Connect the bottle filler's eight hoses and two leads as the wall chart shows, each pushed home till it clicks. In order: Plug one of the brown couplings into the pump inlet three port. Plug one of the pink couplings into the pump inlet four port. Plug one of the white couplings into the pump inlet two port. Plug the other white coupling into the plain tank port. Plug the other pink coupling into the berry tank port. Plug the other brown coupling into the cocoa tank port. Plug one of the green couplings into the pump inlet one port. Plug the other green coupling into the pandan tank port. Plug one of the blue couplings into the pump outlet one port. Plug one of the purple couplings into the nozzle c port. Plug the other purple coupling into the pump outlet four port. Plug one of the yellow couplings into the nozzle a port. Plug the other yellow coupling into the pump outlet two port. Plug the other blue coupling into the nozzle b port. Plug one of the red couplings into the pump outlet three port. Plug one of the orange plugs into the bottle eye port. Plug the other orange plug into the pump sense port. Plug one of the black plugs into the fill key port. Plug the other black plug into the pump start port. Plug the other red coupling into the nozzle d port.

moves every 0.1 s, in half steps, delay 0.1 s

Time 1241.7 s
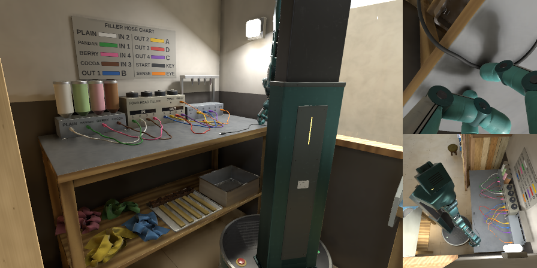C515 R596574589474594522429466561033t500529607i518511651m479512652e590500524

hold
hold
hold
hold
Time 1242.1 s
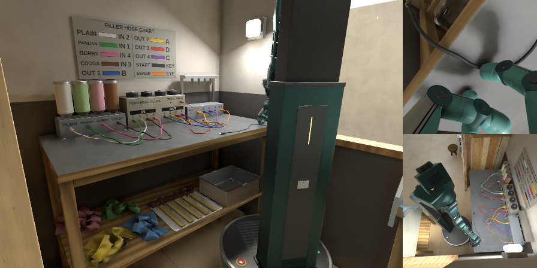C515 R596574589474594522429466561033t500529607i518511651m479512652e590500524

hold
hold
hold
hold
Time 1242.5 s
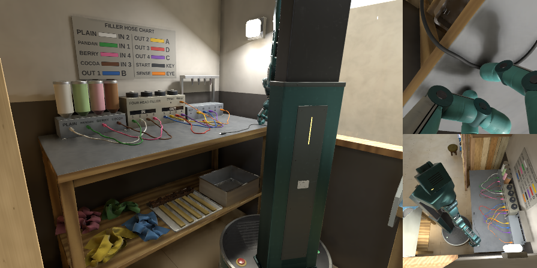C515 R596574589474594522429466561033t500530607i518511651m479512652e590500524

hold
hold
hold
hold
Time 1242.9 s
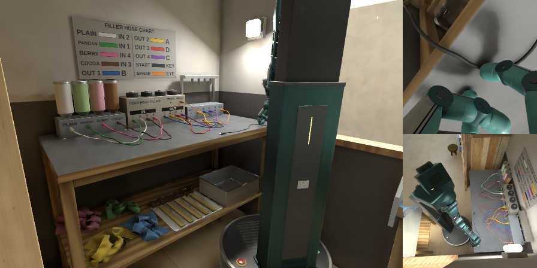C515 R596574589474594522429466561033t500529607i518511651m479512652e590500524

hold
hold
hold
hold
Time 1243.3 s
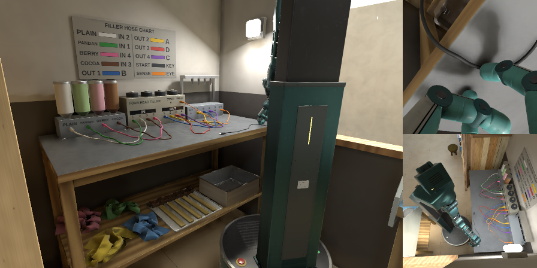C515 R596574589474594522429466561033t500530607i518511651m479512652e590500524

R498502500
R496504502
R494504504
R492502506
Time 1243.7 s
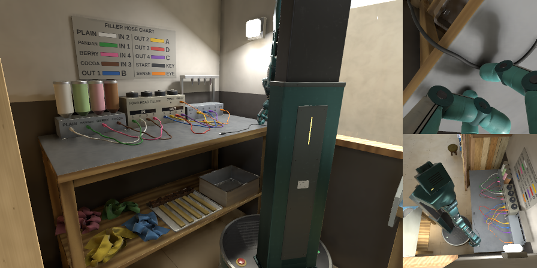C515 R596574590474594522429466561033t500529607i518510651m480512652e590500524

R490502508
R492504508
R494504504m500500501
hold
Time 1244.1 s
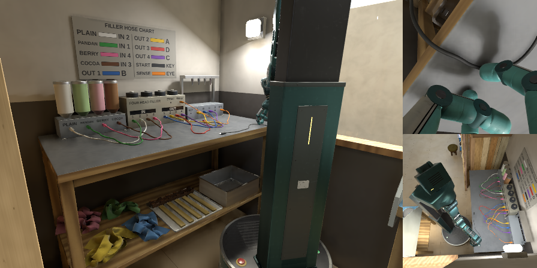C515 R595574591474594522429466561032t500530607i518510651m480512652e589500525

hold
Rm499501501
Rm498501501
hold
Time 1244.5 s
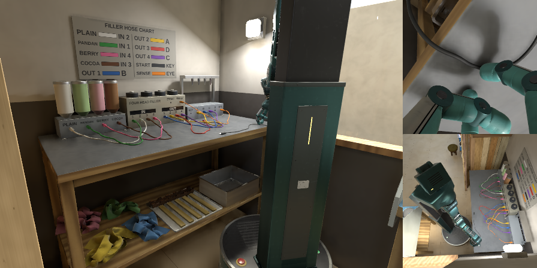C515 R594574591474594522429466561032t500529607i518511651m480511653e589500525

Rm497502501
R494504504
R488504510m496502501
R483504515500502500500
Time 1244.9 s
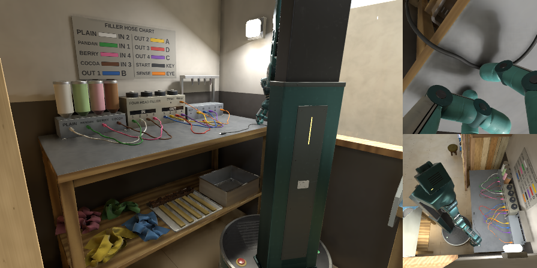C515 R594574591474594522429466561033t500529607i518511651m479512653e589500525

R481504517
R479504517500502500500m499500500
R479504517m501499500
R481502517m503498500
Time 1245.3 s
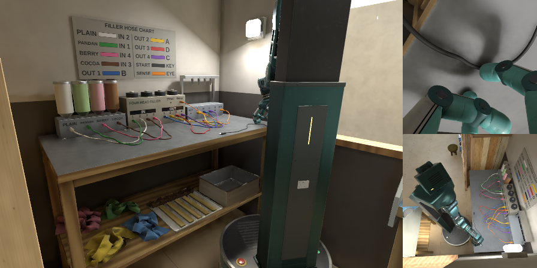C515 R590574595474594523429466562034t500530607i518510651m478513653e589499528

R481502517500502500500m505497499
R481504517m505497499
R481504517
R485502513500502500500m499500500
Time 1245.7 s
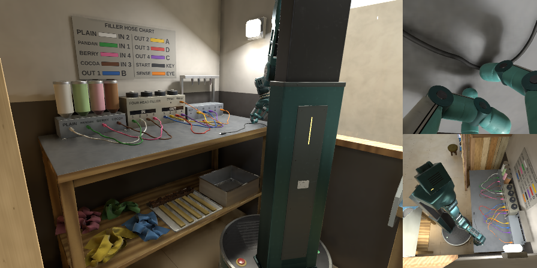C515 R587574598475594523430466563030t500529607i518511651m483510652e588499531

R492502508m495503501
Rm492505502
hold
Rm497502501
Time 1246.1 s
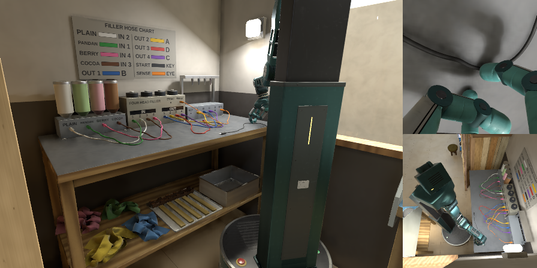C515 R585574599475594523431466563034t500530607i518511651m478512653e588498533

Rm499500500
Rm503498499
R498504502m505497499
R490504510500502500500m505497499
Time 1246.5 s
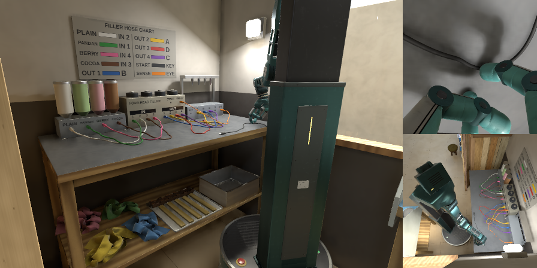C515 R585574599475594523431466563034t500529607i518511651m478513653e588498533

R479504519500506500500m504498499
R475504525500508502500
R473504527500508502500m499500501
R473504529502508500500m496502502
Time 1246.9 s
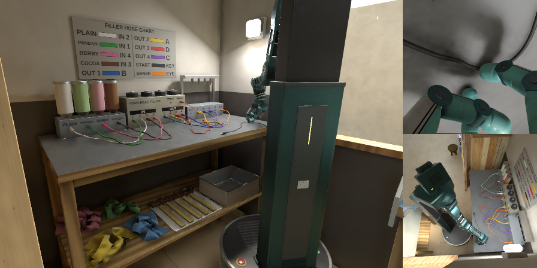C515 R582574603475594525434465566030t500530607i518511651m483510651e587497536

R473504529502508502500m493504503
R475504527502508502500m491505503
R475504527502508502500m490506502
R475504529504510504500m491505501
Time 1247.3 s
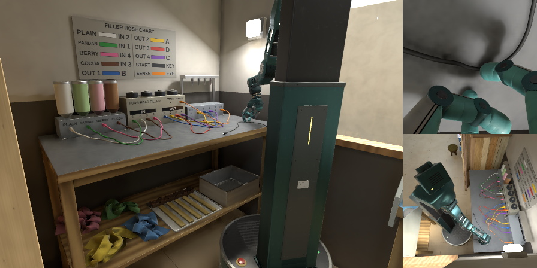C515 R577574609476593528438463569034t500529607i519511651m478513653e585495542

R475504531504510504500m495503500
R477504529504510504500m503498499
R477504529506510504500m508496499
R479504529506510504500
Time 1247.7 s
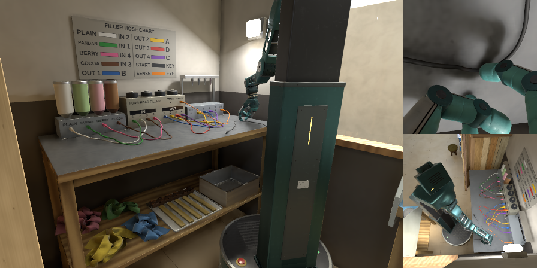C515 R572574615475591532445459573037t500529607i518511651m474515653e584493547

R479504529506510504500m509495499
R479504529506508504500m508495498
R479504531506508504500m507496499
R481504529506510504500m502499500
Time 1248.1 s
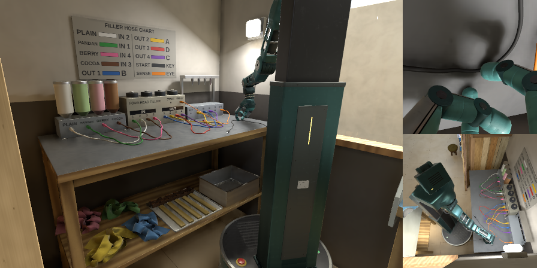C515 R568574622475589538451454574030t500530607i519511652m485509651e582491551

R481504529506510504500m495503502
R483504529506508504500m487508504
R483504529504506504500m480511505
R489504520502504502500m478512504
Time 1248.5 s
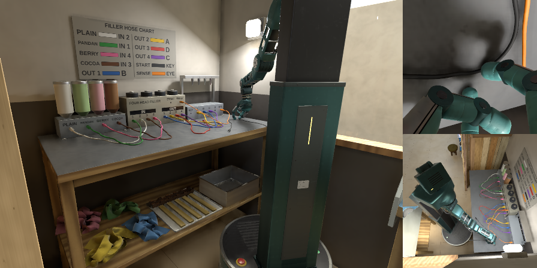C515 R564574628475586544457449575033t500529607i520511652m481511652e580488557

R496502508m484510502
Ri502501502m500500499
Ri504502503m511493498
Ri505503504m514492498
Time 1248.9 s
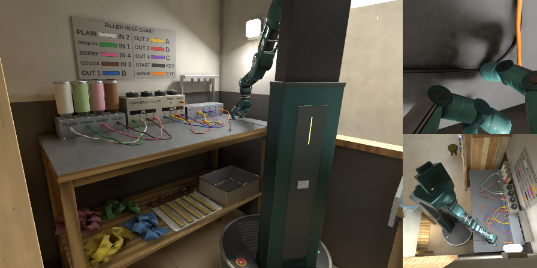C515 R563574630475586545459449575043t500530607i519511652m466520655e580486559

R500490500i507504504m511494498
R500476500i508505504
R506462492i501501500
R517452481i497498498
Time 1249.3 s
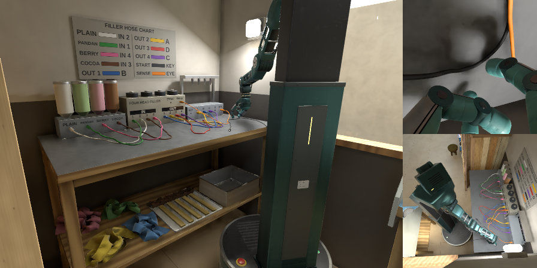C515 R563571630475586545459449575039t500529607i525515656m479512653e580487557

R519452477i495497497
R517458479
R510476488
R504492498
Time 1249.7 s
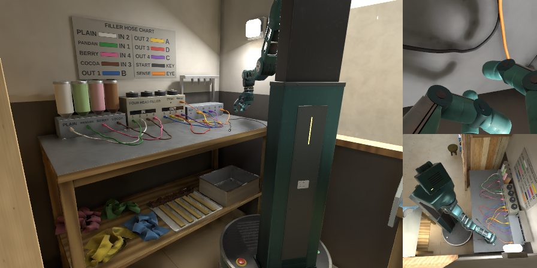C515 R567561625475586545459449575035t500530607i521512653m479512652e582492548

hold
hold
hold
hold
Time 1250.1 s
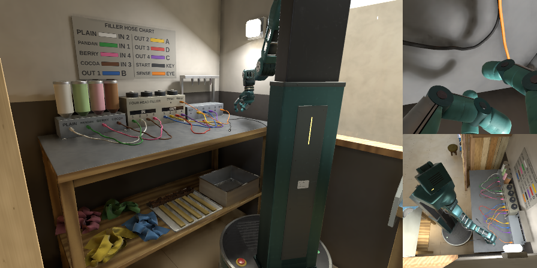C515 R567561625475586545459449575035t500529607i521512653m479512652e583493548

hold
hold
hold
hold
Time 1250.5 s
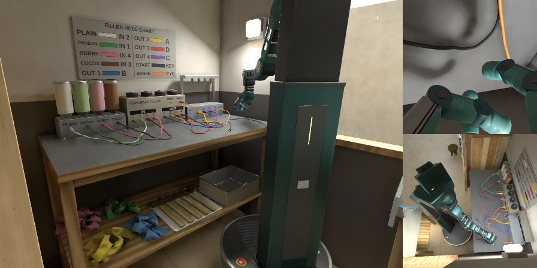C515 R567561625475586545459449575035t500529607i521512653m479512652e583493548

hold
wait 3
R487492481502484502500
R474484459504464502500
R460476438506446504500
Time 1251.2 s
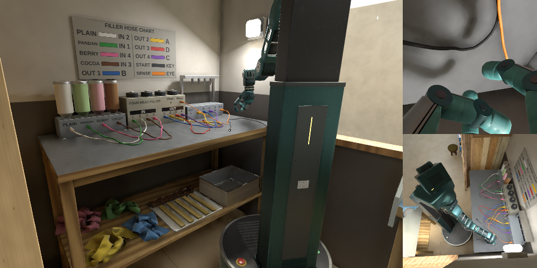C515 R566560624473585544456448573035t500529607i521512653m479512652e583493546

R451472426506434506500
R445474420506430506500
R443478422504428506500
R441484422502424504500
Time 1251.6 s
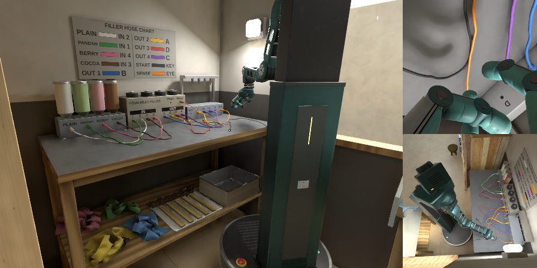C515 R555555608452583530430443544035t500530607i521512653m479512652e583498534

R439490422500422504500
R437496422500424502500
R435500422500424500500
R433506421500424496500
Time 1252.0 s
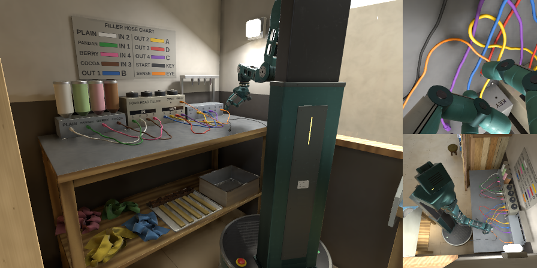C515 R541552590442581500419442499035t500529607i521512653m479512652e582499528

R433510421502426490500
R431516421507426486500
R431522419511426484500
R431526421515430485500
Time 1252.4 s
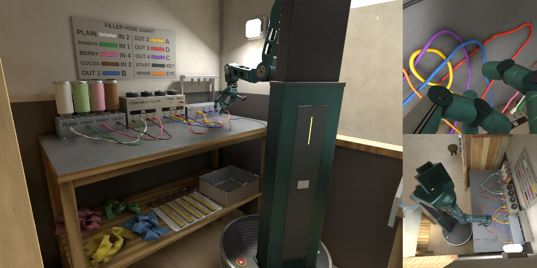C515 R527554572456585471429448453035t500530607i521512653m479512652e577499526

R435528426519436485500
R448524440516448489500
R466518459512464494500
R483508479506482498500
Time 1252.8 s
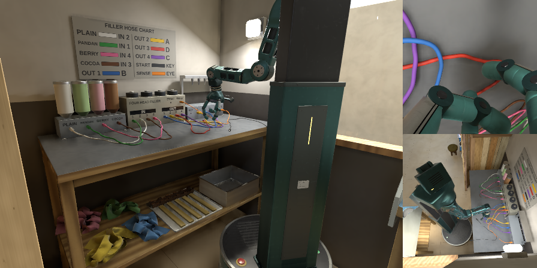C515 R514560556483593467455463419035t500529607i521512653m479512652e571498523

R494502494
hold
hold
R504516504
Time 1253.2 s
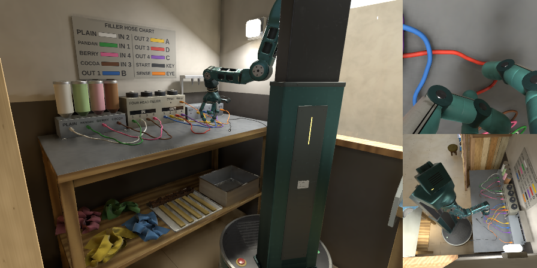C515 R512562553486594469461466414035t500530607i521512653m479512652e569498523

R508532508
R508542510
R506542510
R504536506
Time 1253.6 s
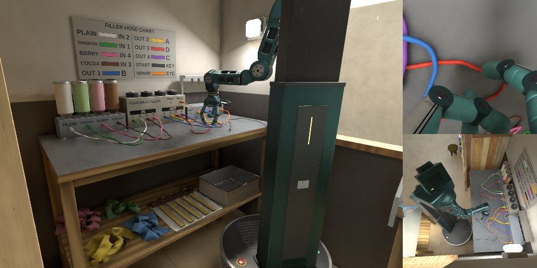C515 R513567555486594468461465415035t500529607i521512653m479512652e569498523

R502528502502502500500
R500516500
hold
hold
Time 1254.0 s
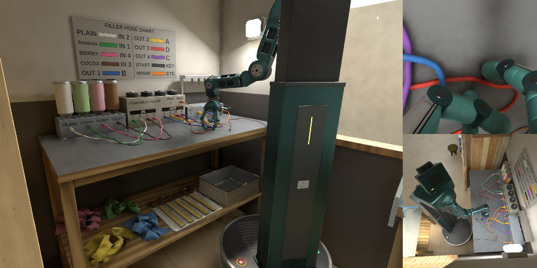C515 R513574556486594469460466415035t500529607i521512653m479512652e569498524

hold
Ri492495500m509495500
Ri478488489m521488490
Ri477487486m523487486
Ri478487484m521488485
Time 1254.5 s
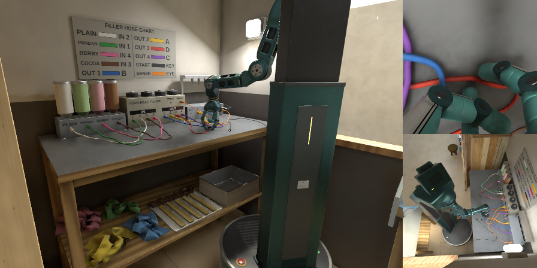C515 R513574556486594469460466415023t500530607i513507651m487507651e569498524

Ri483490486
Ri485491489
Ri486492489
Ri487492490
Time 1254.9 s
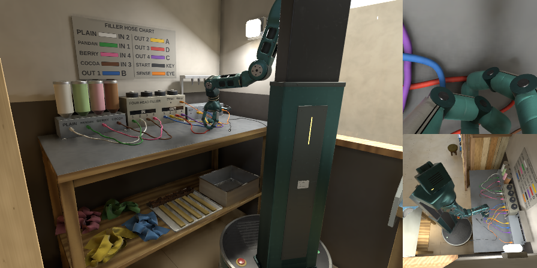C515 R513574556486594469460466415011t500529607i505503646m494503646e569498524

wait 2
R492502488500504500500
R483506475500510500500
R473504463500514500500
R466502455500516500500
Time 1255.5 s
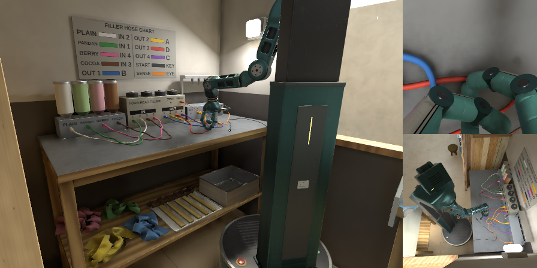C515 R511574552484594470456466417011t500529607i505503645m494503646e568498523

R464504451498518500500
R464504451498520500500
R464502451500520500500t500500499
R464502449500518500500
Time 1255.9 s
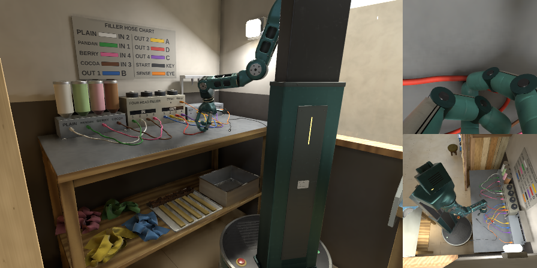C515 R503574542480594473445466424011t500529607i505503645m494503646e565497521

R464504449498518500500
R464504449498520500500
R464502449498522500500
R464502447498524500500
